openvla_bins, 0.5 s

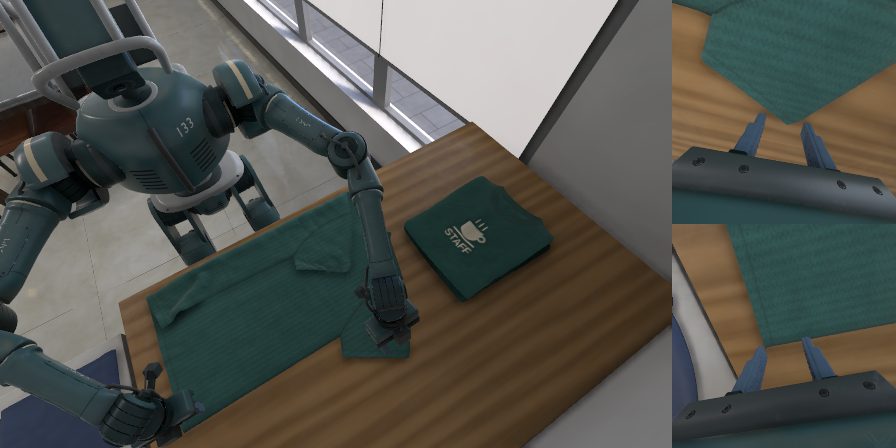R -326 423 697, 6 51 86, 85 -47 22, 50. L 140 278 752, 20 70 68, 85 -47 23, 50. Base. Camera 849, -6 -51 -86

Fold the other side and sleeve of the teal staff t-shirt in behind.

126 141 149 128 128 128 110 129 140 147 133 125 129 109 128 128 128
